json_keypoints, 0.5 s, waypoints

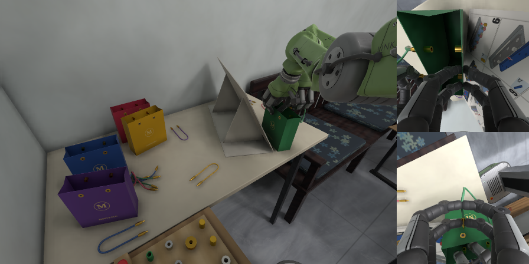R 451 -357 126, -15 9 -98, -85 49 18, 0, tips 19 -7 130, 18 4 130, -18 10 130, -18 -8 130. L 505 -263 139, 29 -17 -94, 50 87 0, 0, tips 18 5 146, 18 -7 146, -18 -6 146, -18 6 146. Base. Camera 178 370 509, 63 -50 -59, -63 -77 -2
{"right": {"points": [469.9, -367.5, 243.8, 459.8, -362.2, 123.9, 442.8, -352.3, 127.4], "thumb": [18.9, -7.5, 130.0], "index": [18.4, 4.2, 130.3], "middle": [-18.4, 9.5, 129.9], "ring": [-18.4, -8.3, 130.0]}, "left": {"points": [469.7, -242.9, 251.9, 509.9, -254.6, 139.0, 499.9, -271.9, 139.0], "thumb": [18.4, 4.8, 146.2], "index": [18.4, -7.3, 146.2], "middle": [-18.4, -5.9, 146.0], "ring": [-18.4, 6.4, 145.8]}, "base": [0.0, 0.0, 0.000]}

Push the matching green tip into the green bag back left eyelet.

{"right": {"points": [473.9, -363.1, 243.8, 464.0, -357.8, 123.9, 446.7, -348.1, 127.5], "thumb": [17.9, 14.0, 111.5], "index": [18.4, -27.3, 99.8], "middle": [-18.4, -22.0, 102.4], "ring": [-18.4, 23.2, 101.5]}, "left": {"points": [469.2, -243.1, 251.9, 509.6, -254.8, 139.1, 499.6, -272.1, 139.1], "thumb": [18.4, -11.3, 137.9], "index": [18.4, 15.2, 133.7], "middle": [-18.4, 15.4, 134.5], "ring": [-18.4, -13.7, 134.9]}}
